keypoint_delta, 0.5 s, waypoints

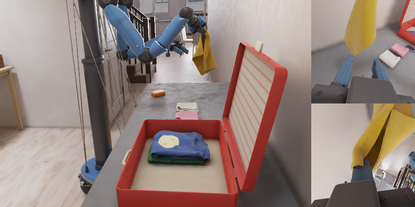R 290 155 1751, 56 53 64, -78 60 18, 3. L 178 292 1901, 56 36 -75, -80 1 -59, 44. Base. Camera 574, -1 32 95, 100 4 0

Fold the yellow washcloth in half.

R486498518525503467533498471 L483526474535489513522489527 B500500500
